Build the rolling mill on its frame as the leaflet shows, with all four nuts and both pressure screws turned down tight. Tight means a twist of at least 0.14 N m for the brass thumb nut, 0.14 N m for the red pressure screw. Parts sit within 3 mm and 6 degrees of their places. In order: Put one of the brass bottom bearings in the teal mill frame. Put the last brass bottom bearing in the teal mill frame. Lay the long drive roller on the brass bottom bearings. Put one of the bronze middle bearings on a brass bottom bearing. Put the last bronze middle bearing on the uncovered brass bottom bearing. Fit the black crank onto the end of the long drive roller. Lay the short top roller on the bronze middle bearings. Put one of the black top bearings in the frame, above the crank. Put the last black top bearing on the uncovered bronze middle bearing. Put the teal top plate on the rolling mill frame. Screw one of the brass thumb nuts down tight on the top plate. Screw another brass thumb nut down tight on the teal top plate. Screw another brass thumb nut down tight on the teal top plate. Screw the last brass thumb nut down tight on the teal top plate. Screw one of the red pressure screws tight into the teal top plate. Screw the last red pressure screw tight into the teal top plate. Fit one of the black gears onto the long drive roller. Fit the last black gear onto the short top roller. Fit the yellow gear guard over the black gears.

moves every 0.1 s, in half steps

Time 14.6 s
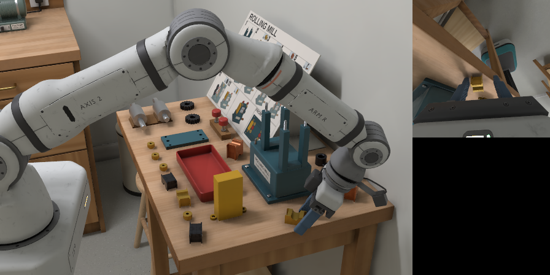C528 R546666465456589514469500405055e495564452

R500498500500500500460
R500500500500500500460
R500500500500500500460
R500500500500500500460
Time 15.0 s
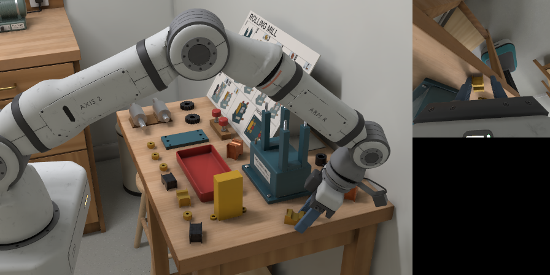C528 R547666466456589514469500405038e495564452

R500498500500500500460
R498500499500500500467
hold
hold
hold
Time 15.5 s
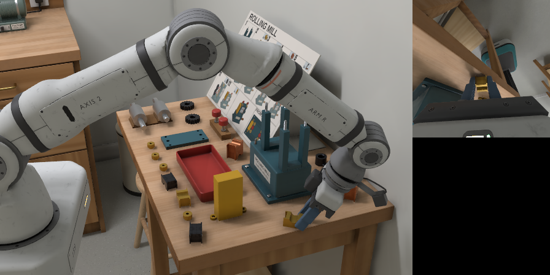C528 R546666465456589514469500405026e495564452

hold
R500484500
R500464500500498500500
R502436501501494498500
R505416504501490498500
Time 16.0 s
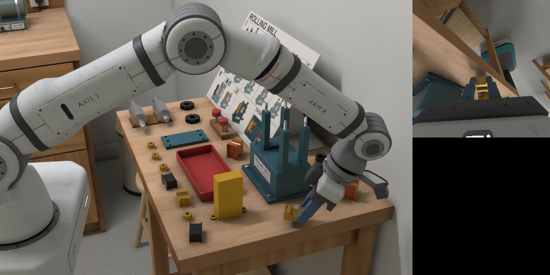C528 R547660465456589514471500404026e493560452

R507400511500478497500
R508392519498468499500
R507388531498462499500
R505390539500460500500
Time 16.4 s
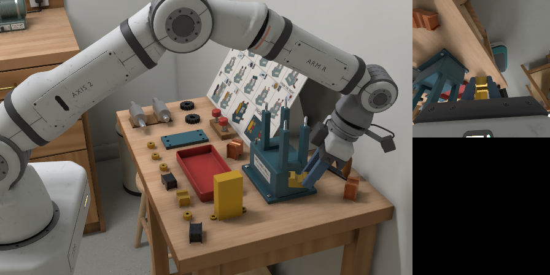C528 R548639469456590505490500401026e488552456

R503396548500460500500
R503402555499460502500
R501410561499462502500
R499420563500464503500
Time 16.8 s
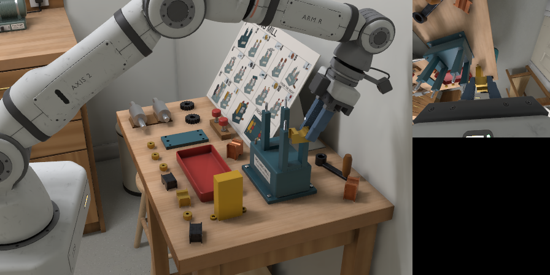C528 R548619480456590492518499402026e485550465

R497436559500474503500
R497458553500484503500
R497488540500492503500
R496512528499496502500
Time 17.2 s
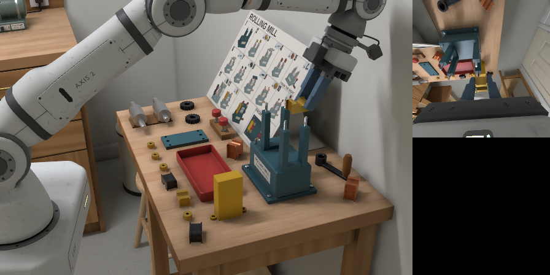C528 R548610490457589486531500405026e485552471

R497526513
R499526504
R500516500
hold
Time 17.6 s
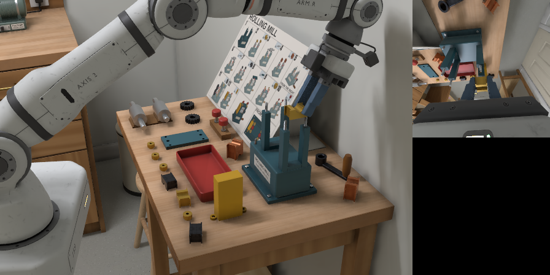C528 R548615492456589485532499405026e486553473

hold
hold
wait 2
R500504500
R501508498502500501500
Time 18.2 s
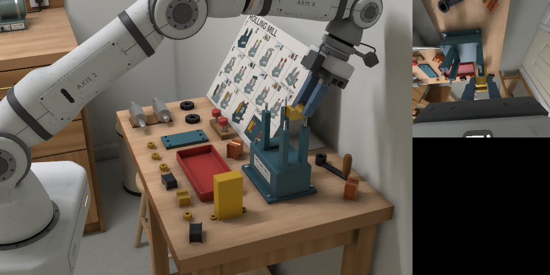C528 R548615492456589485532499405026e486553473

R501510498
R500510500
R499510502
R499510502
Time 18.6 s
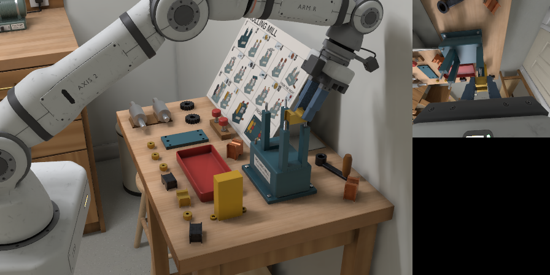C528 R548617492456589486532500405026e486554473

R500510500
R500512500
R500512500
R500510500
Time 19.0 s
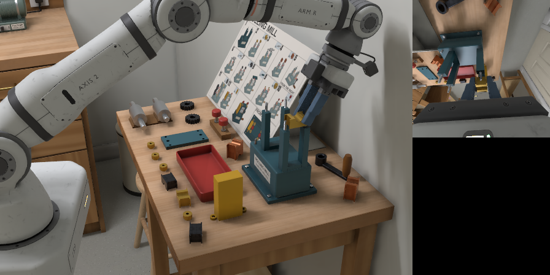C528 R548620492456589486532500405026e487555473

R498510499
R498510499
R498510499
R500510500
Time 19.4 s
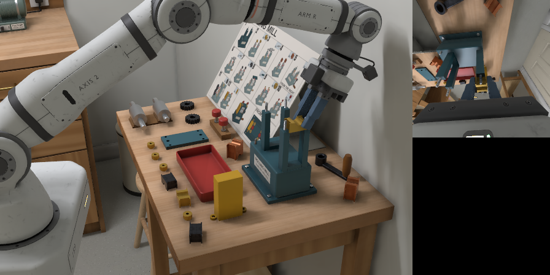C528 R548622492456589486532500405026e487555473

hold
hold
hold
hold
hold
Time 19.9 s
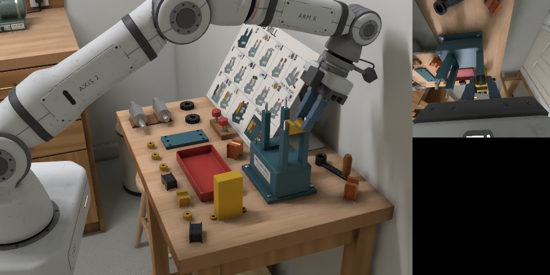C528 R548623492456589486532500405026e487556473

R498512499498500499500
R498526499
R498542499
R501550498
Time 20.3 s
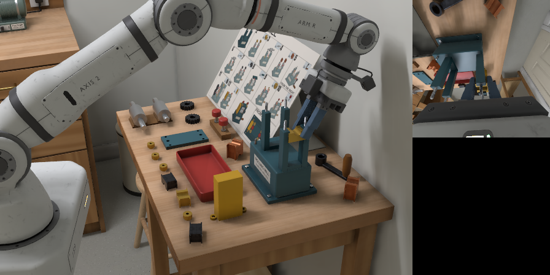C528 R548629492456589485532500405026e487556473

R501556498
R500556500
R498552499
R500542500
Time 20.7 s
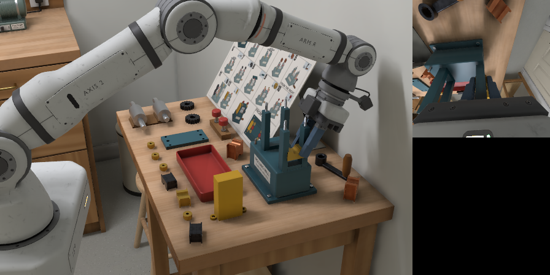C528 R548640492456589485532500405026e489560474

R500528500
R500518500
R500508500
hold
